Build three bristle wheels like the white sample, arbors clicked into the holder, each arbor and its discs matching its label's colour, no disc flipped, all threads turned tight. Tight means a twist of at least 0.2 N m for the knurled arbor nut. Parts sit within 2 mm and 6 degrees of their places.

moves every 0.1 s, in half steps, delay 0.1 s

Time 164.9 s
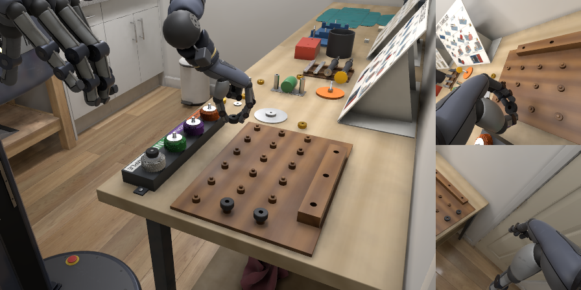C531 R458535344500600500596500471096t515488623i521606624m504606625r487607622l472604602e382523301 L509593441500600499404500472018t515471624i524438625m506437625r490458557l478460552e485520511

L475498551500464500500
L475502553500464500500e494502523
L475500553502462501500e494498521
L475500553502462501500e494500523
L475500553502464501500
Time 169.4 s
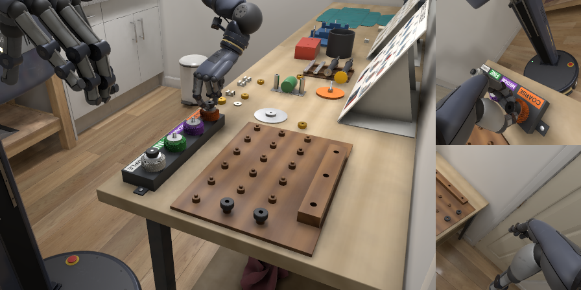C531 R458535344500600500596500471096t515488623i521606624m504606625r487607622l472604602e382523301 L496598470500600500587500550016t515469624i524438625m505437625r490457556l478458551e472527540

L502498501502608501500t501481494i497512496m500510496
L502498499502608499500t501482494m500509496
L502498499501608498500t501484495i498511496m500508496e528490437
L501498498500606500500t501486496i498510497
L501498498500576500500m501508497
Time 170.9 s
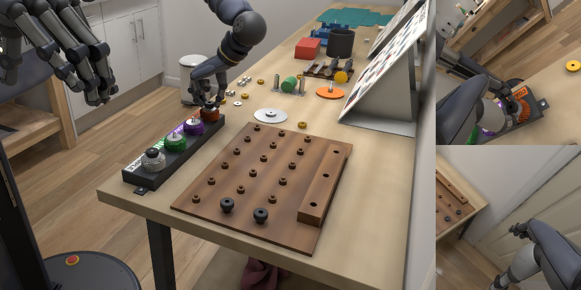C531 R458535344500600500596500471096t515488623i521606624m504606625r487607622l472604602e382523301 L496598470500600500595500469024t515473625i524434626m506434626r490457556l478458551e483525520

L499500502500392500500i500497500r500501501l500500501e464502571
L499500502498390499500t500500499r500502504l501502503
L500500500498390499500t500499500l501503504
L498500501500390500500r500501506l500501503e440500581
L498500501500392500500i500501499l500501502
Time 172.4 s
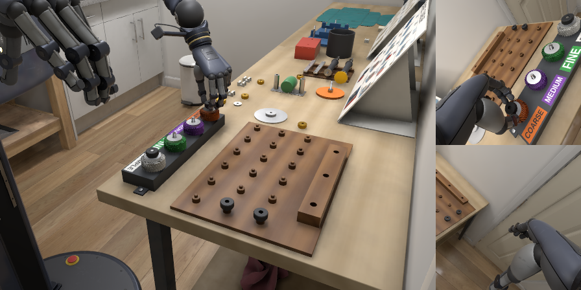C531 R458535344500600500596500471096t515488623i521606624m504606625r487607622l472604602e382523301 L496598470499600501438499578027t515474625i524432625m506432626r490460566l479461559e451527560

L502498499501426498500
L502500499501416498500
L502500499501406498500
L502500499500396500500e580502429
L501500498500392500500
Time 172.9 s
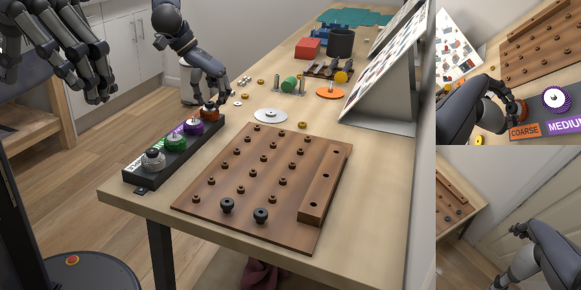C531 R458535344500600500596500471096t515488623i521606624m504606625r487607622l472604602e382523301 L496598470500600500401500513027t515474625i524432625m506432626r490460566l479461559e460529553

L500500500500390500500
L500500500502390501500e568518403
L500500500504390501500e559506406
L498500499504404501500e545486419
L498500499502444501500
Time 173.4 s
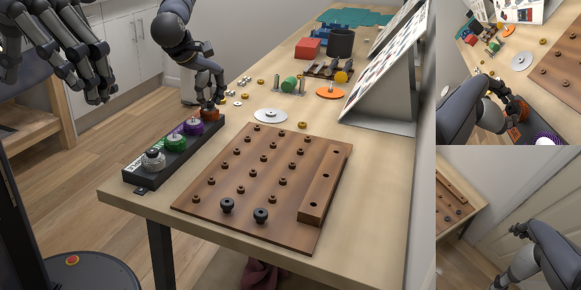C531 R458535344500600500596500471096t515488623i521606624m504606625r487607622l472604602e382523301 L496598470501600499435500424027t515474625i524432625m506432626r490460566l479461559e478532530

hold
L499500502499496502500
L499500502
hold
L500500500500502500500t500494500i500504501m500506500e502492499
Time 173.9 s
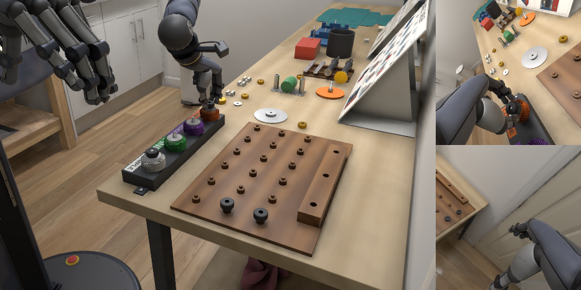C531 R458535344500600500596500471096t515488623i521606624m504606625r487607622l472604602e382522301 L496598470500600500448500414027t515474625i524432625m506432626r490460566l479461559e481530525

L500500500500506500500e500482500
L500500500500510500500i500505500m500505500e499480502
L500498500500516500500t500492497i500504498m500504497e498480499
L499500502500530500500t501480493i499508497m499509495r500500497l500500498
L500500500500564500500t502475490i498510496m499511494l501500497e479484538
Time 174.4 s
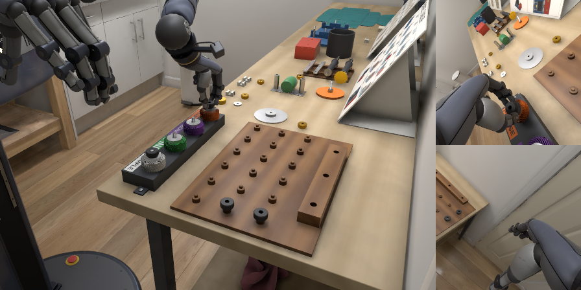C531 R458535344500600500596500471096t515488623i521606624m504606625r487607622l472604602e382523301 L496598470500600500440500420019t516470624i524437625m506436625r490460566l479461559e481527525

L499498502500594500500i498510496m500511495r500500497
L499498502500606500500t502471488i498513495m500514494r500500497l501499498
L501498502500608500500t502469487i498514495m500515494r500500497l500500498
L501498502500608500500r500500497l500500498
L501498502498606499500t501470487r500500497l500500498
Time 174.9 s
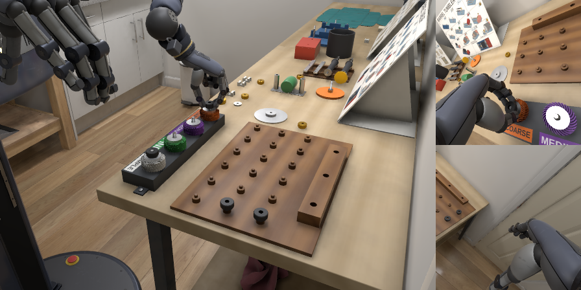C531 R458535344500600500596500471096t515488623i521606624m504606625r487607622l472604602e382523301 L496598470499600501400499495017t517469624i523437625m506437625r490460561l479460555e470524543

L502498501498598499500t501471488i498513496m499514494l500499498e426498567
L502498501498590499500t501473489i498512496m499513494r500499498l500499498
L502498501498580499500t500474489i499511496l500499498
L502498501498570499500t500475491m500512495r499499499
L502498501498564499500t500476491i499510497r499499499l500499499
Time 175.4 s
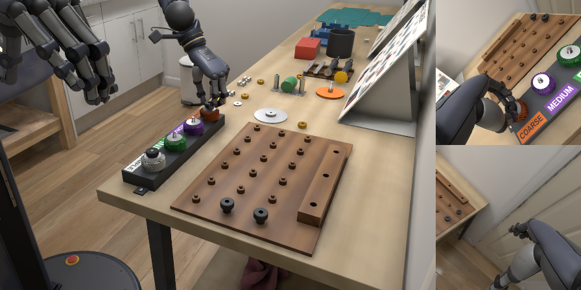C531 R458535344500600500596500471096t515488623i521606624m504606625r487607622l472604602e382523301 L496598470500600501429499570017t517469624i524437625m506437625r491459558l479459552e453524558

L502498501498562499500t499478492i498509498m500511496
L502498501500562500500t499478492r500499499e508504494
L502498499500562500500i498509497r500499499
L502498499500564500500t499480493i499509497m499510496r500498499
L502498499500572500500t499481493i499508497
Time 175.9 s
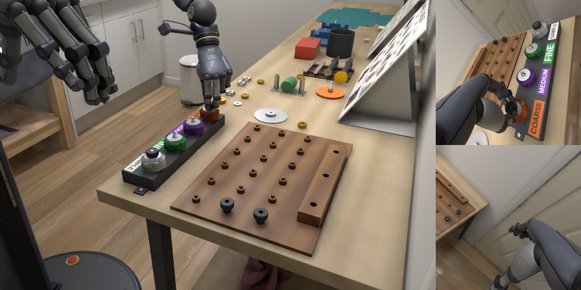C531 R458535344500600500596500471096t515488623i521606624m504606625r487607622l472604602e382523301 L496598470500600501478500597017t516469624i523437625m506436625r490458556l478458551e453524558

L502498499499584502500i499507498m500509496
L502498499499592502500
L501498496500602500500t499478492i498509497m500511495
L501498496500608500500t499476491i498510497m499512495
L501498496500610500500e564504424
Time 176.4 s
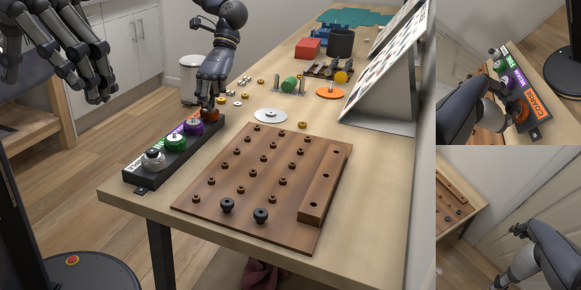C531 R458534345500600500596500471096t515488623i521606624m504606625r487607622l472604602e382523301 L496598470501600500556500583017t516469624i524437625m506436625r490457556l478458551e465526549

L499498496500608500500t500475490i498511496
L499496496502608501500e553496419
L499496496502610501500t499475490e547492420
L499496496502610501500t499474490m500513494
L497496495502610501500e531490432
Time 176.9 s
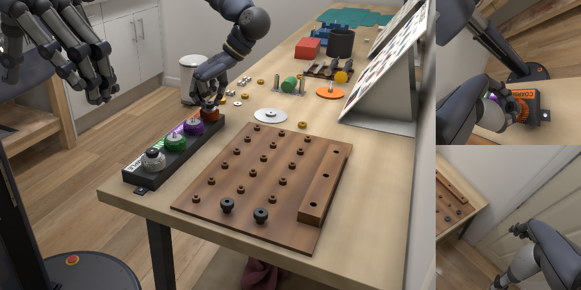C531 R458535345500600500596500471096t515488623i521606624m504606625r487607622l472604602e382523301 L496598470500600499600500498017t516469624i523437625m506436625r490457556l478458551e479527529

L497496497502610499500
L497496497502590499500e516488457
L497496497502548501500t499476491i499510497m499512495
hold
hold
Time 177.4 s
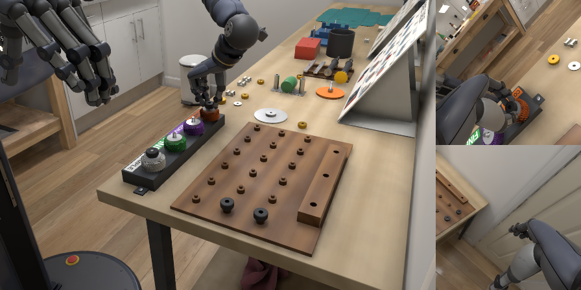C531 R458535344500600500596500471096t515488623i521606624m504606625r487607622l472604602e382523301 L497598470499600499575500434017t516469624i524437625m506436625r490457556l478458551e484524518

hold
L497498497502494499500t499487496i499505498m500506497
L496498499502482499500t500499500i500501500m500501500
L496498499501448498500t500501500i500499500m500499500
L496498499500412500500t500502500i500497500m500498500e486506537
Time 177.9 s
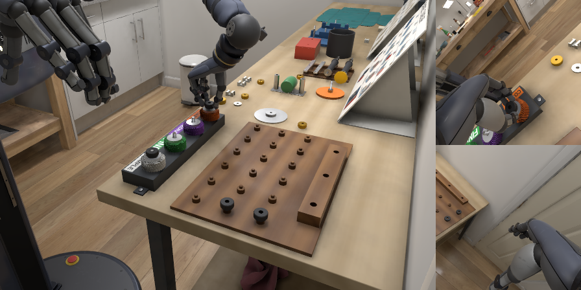C531 R458535344500600500596500471096t515488623i521606624m504606625r487607622l472604602e382522301 L496598470500600499581500442020t516470624i524436625m506435625r490457556l478458551e483525518

L500500500502394501500t500503500i500496500m500496500
L501500502502392501500m500497500
Re498500499 L499500504500390500500i500499500e463506573
L498500501500390500500r500502502l500501502
L499500502500392500500t499501500r500501504l501502503e447502579
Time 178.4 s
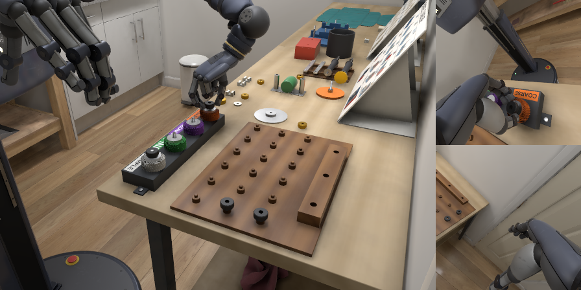C531 R458535344500600500596500471096t515488623i521606624m504606625r487607622l472604602e382523301 L496598470500600500594500535026t516474624i524432625m506432625r490457556l478458551e477527532

L499500502500392500500r500503504l501503504
L498500501501390498500r500501506e434494575
L498500501501392498500l501501503
L498498499498404499500r500500504l500500502
L498500499498414499500m501500500l500500502
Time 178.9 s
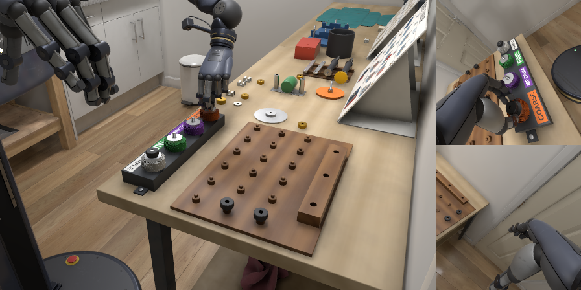C531 R458535344500600500596500471096t515488623i521606624m504606625r487607622l472604602e382523301 L496598470500600501522499598027t515474624i524432625m506432625r490460563l479461556e462526551

L500502500500420500500r500500502l500500502
L500500500500428500500e472490519
L498500499500432500500
L498500499500434500500l500499501e484516514
L498500499500432500500
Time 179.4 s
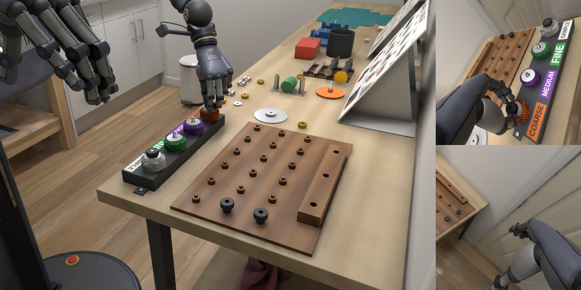C531 R458535344500600500596500471096t515488623i521606624m504606625r487607622l472604602e382523301 L496598470500600500456500590027t515474624i524432625m507432625r490460566l479461559e452525559

L501500502500428500500e501520502
L502498501501428498500
L502500499501420498500
L503498497501410498500
L502500499500400500500
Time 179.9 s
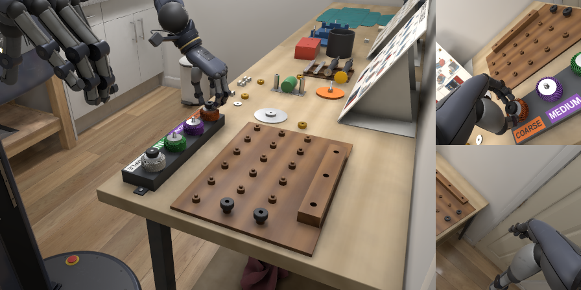C531 R458535344500600500596500471096t515488623i521606624m504606625r487607622l472604602e382523301 L496598470500600500409500541027t515474624i524432625m507432625r490460566l478461559e454530558

L502500501500394500500
L500500500502392501500e586508407
L500500500502390501500
L501500498502390501500e566510402
L498502499501392502500e557480408
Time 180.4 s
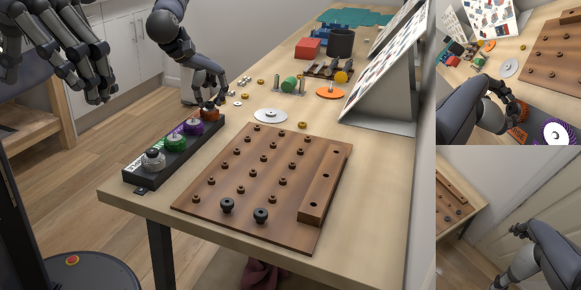C531 R458535344500600500596500471096t515488623i521606624m504606625r487607622l472604602e382523301 L496598470500600499415500448027t515474624i524432625m507432625r490460566l478461559e473533539

L500500500504418501500e539466432
L500496500504460501500
hold
hold
L499502502
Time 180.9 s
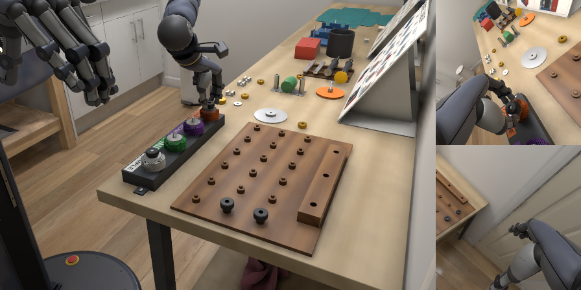C531 R458535344500600500596500471096t515488623i521606624m504606625r487607622l472604602e382523301 L496598470500600500448500415027t515474624i524432625m507432625r490460566l478461559e481530525

hold
hold
L500500500
hold
hold
hold
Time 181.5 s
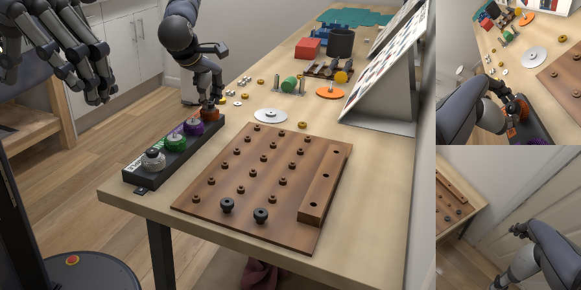C531 R458535344500600500596500471096t515488623i521606624m504606625r487607622l472604602e382523301 L496598470500600500448500415027t515474624i524432625m507432625r490460566l478461559e481530525

L500500500500504500500t500495500i500504500m500505500
L500500500500508500500
L500500500500514500500t500495500i500504500m500505500
L500500500500526500500t500495499i499501500m499502499
L502500501500558500500t501484495i498506498m499507497r500500498l501500498e482482535
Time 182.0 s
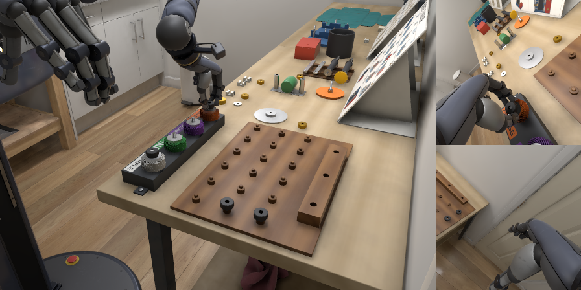C531 R458535344500600500596500471096t515488623i521606624m504606625r487607622l472604602e382523301 L496598470500600500441500419020t515471625i524436625m507436626r490460566l478461559e481530525

L502500501498590499500t502474490i498511496m499512494r500500497
L499500502498604499500t502471488i498513496m500514494r500500497l501500497
L501500502500606500500t502470486i498513495m500514493r500500497e435486592
Re504502501 L502500501500608500500t502470487r500500497l500500498
L502500501498608499500r500500497l500500498
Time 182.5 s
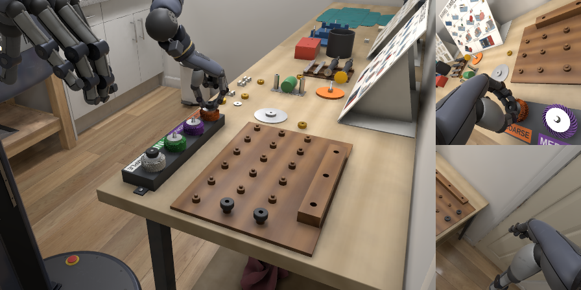C531 R458534344500600500596500471096t515488623i521606624m504606625r487607622l472604602e382522301 L496598470499600501400499490016t516469624i523438625m506437625r490460562l479461556e470526542

L502498501498600499500t501471487m500514494r500500497l500500498e420500573
L502500501498592499500
L502500501498582499500t500472488i499512496m500513494r500499497l500499498
L502500499498572499500
L502498499500566500500t500473489i498511496l500499498
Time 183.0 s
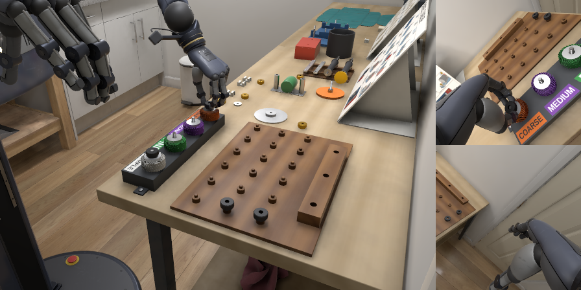C531 R458534344500600500596500471096t515488623i521606624m504606625r487607622l472604602e382523301 L496598470500600500427500568016t516469624i524438624m506437625r490459558l479460553e453526559

L502498499500562500500i498510497m499513495r499499499
L504498499500562500500t501474490l500499499
L504498499500562500500t501475490i498509497m499512495r500499499e515506490
L502500499500562500500r500498499
L502500499499570502500t500476491m500511495
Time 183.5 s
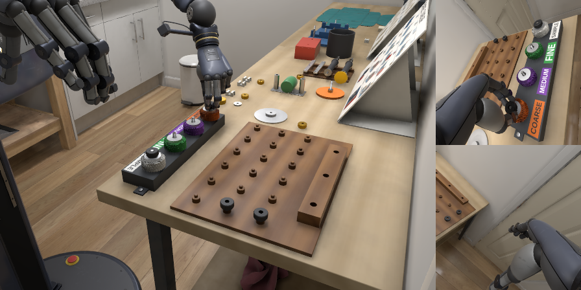C531 R458534344500600500596500471096t515488623i521606624m504606625r487607622l472604602e382523301 L496598470500600501476499597016t516469624i524438625m506437625r490458556l478458551e453525558

L503498497499580502500t500477491
L503498497499590502500
L501498496500600500500t499476491e562500442
L501498496500606500500t499475490i499511496m500512495
L501498496500610500500
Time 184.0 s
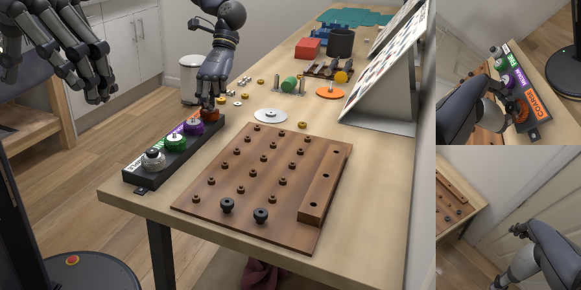C531 R458535345500600500596500471096t515488623i521606624m504606625r487607622l472604602e382523301 L496598470501600500553500585017t516469624i523437625m506437625r490457556l478458551e464527549

L501498496499610502500e562500419
L499498496502610501500
L499498496502608501500e547496422
L499498496502608501500
L499496498502610501500e531488432
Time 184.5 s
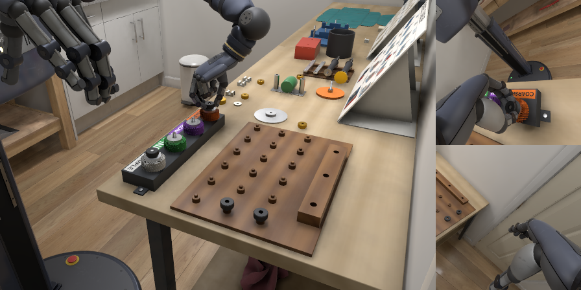C531 R458535344500600500596500471096t515488623i521606624m504606625r487607622l472604602e382523301 L496599470500600499600500503016t516469624i525438624m506437625r490457556l478458551e478527530

L499496498502610499500t499476491i497509497
L499496498502596499500
L499496498502556501500e510492472
L499496498502520501500
L498496499502504499500
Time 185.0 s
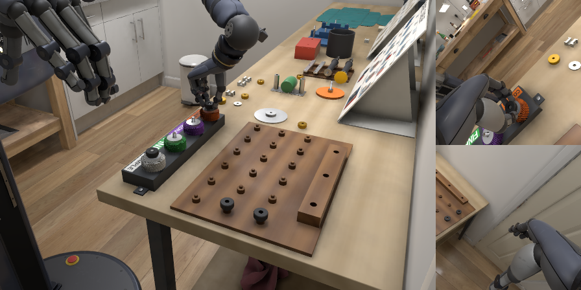C531 R458535344500600500596500471096t515488623i521606624m504606625r487607622l472604602e382523301 L497599470499600499575500434017t515469624i523437625m506436625r490457556l478458551e484525517

hold
Lt499477491
L498498499500498500500t499486495i499506498m500507497
L498498499500492500500t500497499i500501499m500502499
L498498499500476500500t500501500i500499500m500499500
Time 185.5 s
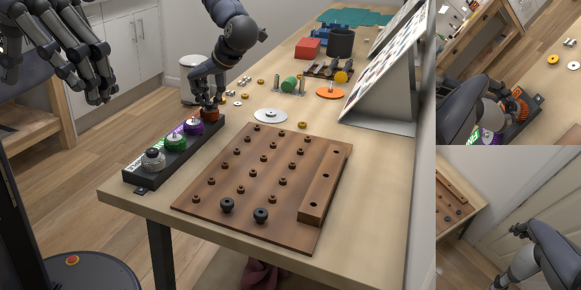C531 R458535344500600500596500471096t515488623i521606624m504606625r487607622l472604602e382523301 L497599470500600500576500435017t515469624i524437625m506436625r490457556l478458551e484524517

L499500498500440500500t500502500i500498500m500498500
L498500499501408498500t500503500i500497500m500497500e485506539
L498500499500394500500t500502500
L499498502500390500500
L499500502500390500500t500501500r500502502l500501502e461502572
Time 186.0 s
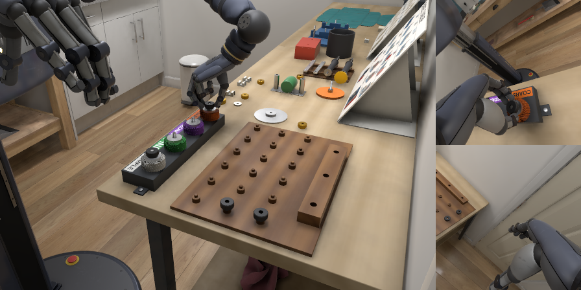C531 R458535344500600500596500471096t515488623i521606624m504606625r487607622l472604602e382523301 L496598469500600500600500499025t515473624i524433625m506433625r490457556l478458551e481526525

L499500502500392500500i500500501r500503504l501502503
L499500502500392500500t500501500r500501503l501503503
L499500502498392499500r500500502l501502503e436502582
L499500502499390498500i500499500r500500502
L499500502501394498500l500500502
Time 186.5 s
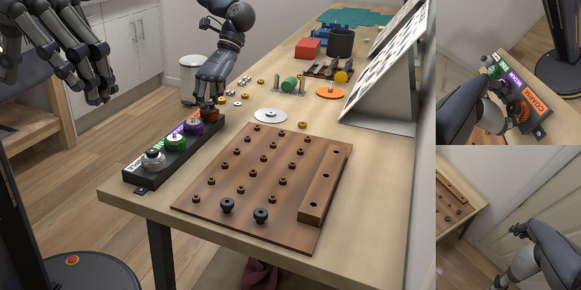C531 R458535344500600500596500471096t515488623i521606624m504606625r487607622l472604602e382523301 L496598470500600500555500584026t515474624i524433625m506432625r490459560l479461555e468527545

L498500499500406500500r500500502e442494552
L498500499498416499500r500500502l500500502
L500500500501422498500r500500502
L498500499500428500500r500500502l501500502
L498500499498432499500r500500502
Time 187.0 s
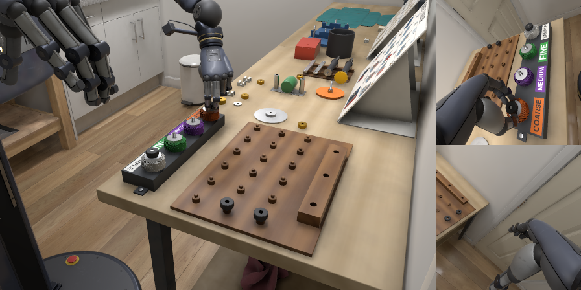C531 R458535344500600500596500471096t515488623i521606624m504606625r487607622l472604602e382523301 L496599470500600501476499597027t515474624i524432625m506432625r490459563l478462558e454526558

L498500499500434500500r500500502
L501500498500432500500l500499501
L502500499500430500500r500501501
L502500501500428500500
L502498501501420498500
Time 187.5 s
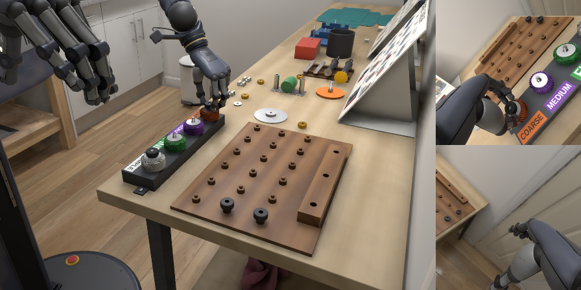C531 R458535344500600500596500471096t515488623i521606624m504606625r487607622l472604602e382523301 L496599470499600500424499565027t515474624i524432625m506432625r490460566l479461560e452528559

L502498501501410498500
L502500499500402500500
L501500498500394500500
L501500498502390501500e586508406
L501500498502390501500
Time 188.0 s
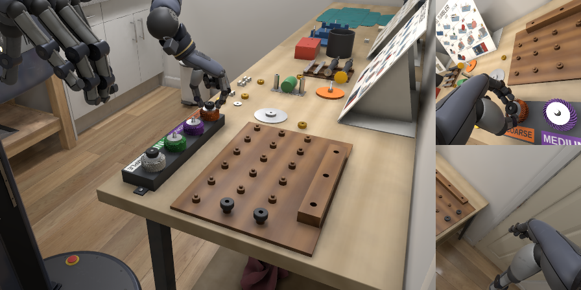C531 R458535344500600500596500471096t515488623i521606624m504606625r487607622l472604602e382523301 L496598470500600499401500483027t515474624i524432625m506432625r490460566l479461560e466531547

L500500500502390501500
L498502499502392501500e551500412
L500500500504422501500e535480439
L500498500502464501500
L498500501501492502500
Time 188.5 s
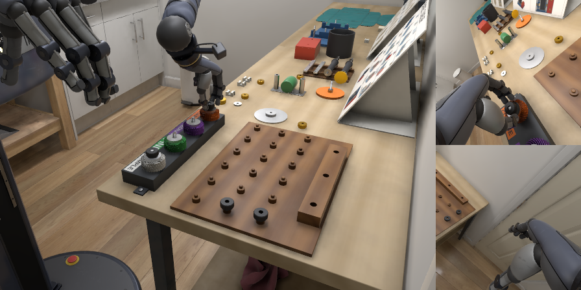C531 R458535344500600500596500471096t515488623i521606624m504606625r487607622l472604602e382523301 L497598470501600500447500415027t515474624i524432625m506432625r490460566l479461560e480531526

hold
Li500502500m500502500
L500500500500502500500t500497501i500505500m500505500e501492498
L501500498500506500500i500505500e502484501
L500500500500514500500t500496500i500504500m500504500e499474504
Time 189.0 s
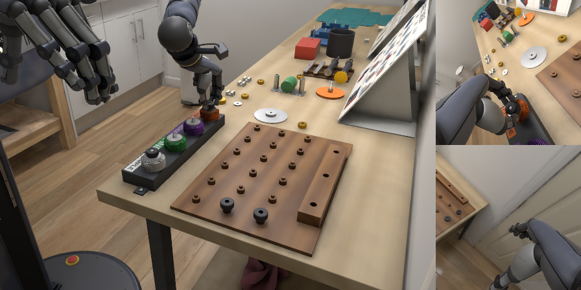C531 R458534344500600500596500471096t515488623i521606624m504606625r487607622l472604602e382523301 L496598470500600500447500415023t515473624i524435625m506435625r490460566l479461560e481531525

L500500500500520500500i500501499m500502499
L500500500500546500500t501485496i499507498m500507497r500499498l500500498
L500500500499582502500t502473490i498513496m499512494r500500497
L500500500499602502500t503468486i497516494m499515493r500500497l501500497
L499500502498606499500t502473489i498512495m499513494r500500497
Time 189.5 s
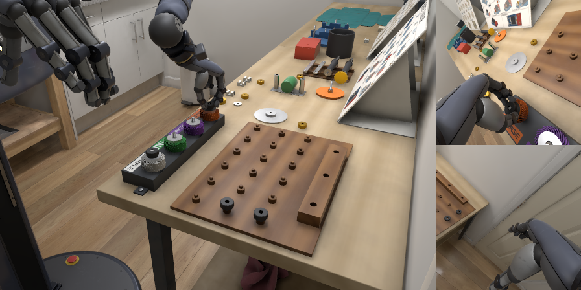C531 R458535344500600500596500471096t515488623i521606624m504606625r487607622l472604602e382523301 L496599470499600500415499448017t516470624i524438625m506437625r490460563l479461558e478526531

L499498502498608499500t502470488i498514495m500515494r500500497l501499498
L501498502500608500500t501471488r500500497l500500498
L501498502500602500500t500473489i497513496m500514494r500500497l500500498e422494572
L501500502498592499500t500475490i497511496m500512495l500500498
L502500501498584499500t499479492i498510497m500511496r500499497l500499498
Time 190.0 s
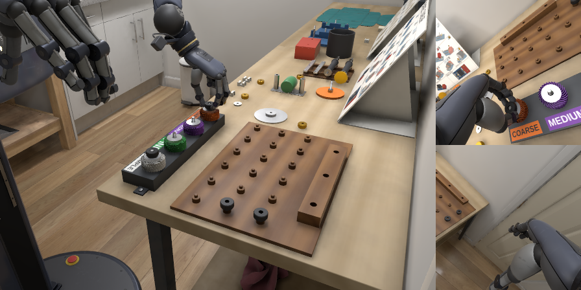C531 R458535344500600500596500471096t515488623i521606624m504606625r487607622l472604602e382523301 L496599470499600501409499540016t517469624i524439625m506437625r490460559l479460554e459525554

L502500501498574499500t499481493i498509497m500509496l500499498
L502500501498568501500t499483495i498508498m500509497l500499498
L502500501499564502500t499483495i498507498r499499499
L504500501500562500500m499508497l500499499
L504500501500562500500t499484495i499507498r499498499e510508494
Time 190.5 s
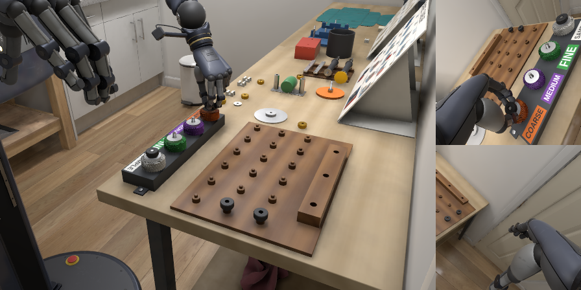C531 R458535344500600500596500471096t515488623i521606624m504606625r487607622l472604602e382523301 L496599470500600501452499588018t516471624i524439625m507437625r490459556l478459551e452524559

L504500501500562500500i499506498m500507497
L504500501499566502500
L504498501499576502500t499482494i499508497m500508497
L502498499499586502500t499481494m499509497
L502498499500598500500t499479493i498510497m499510496
